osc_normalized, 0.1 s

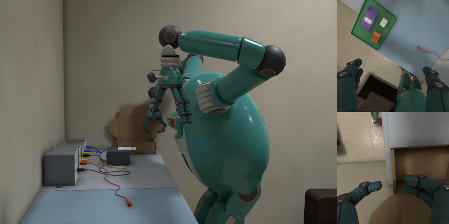R 175 -587 869, -1 0 -100, 100 -3 -1, 41, tips 0 -30 129, 12 29 131, -12 28 131. L 265 472 1092, 0 0 -100, 50 -87 0, 126, tips 0 75 145, 12 -74 147, -12 -74 147. Base. Camera 452 1601 1224, -16 -98 -10, -99 16 1

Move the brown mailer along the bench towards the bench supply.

[-0.001, 0.001, -0.062, 0.000, 0.000, 0.000, 0.35, 0.000, 0.000, 0.000, 0.000, 0.000, 0.000, 0.000, 0.000, 0.000, 0.000, 0.000, 0.000, 0.000, 0.000, 0.000, -1.00, 0.000, 0.000, 0.000, 0.000, 0.000, 0.000, 0.000, 0.000, 0.000, 0.000, 0.000, 0.000]
